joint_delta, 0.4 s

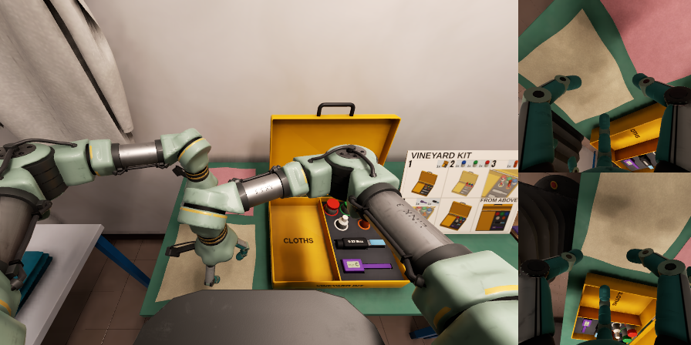R joints 76 -2 -96 110 -141 109 -89, 323 94 158, 1 0 -100, 97 -23 1, 69, tips 0 -43 146, 37 22 146, -37 21 147. L joints 81 34 -97 99 -128 95 35, 494 161 146, -1 0 -100, 100 -4 -1, 78, tips 0 52 147, 39 -22 147, -39 -23 147. Torso joints 491. Base. Head 0 46. Camera 108 1 708, 69 0 -72, 0 -100 0

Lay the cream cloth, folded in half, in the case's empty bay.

R479383473395497474423501t500500500i500500500m500500500 L491492499490494492503473t500490498i490506498m510506498 T501 B500500500 E500500
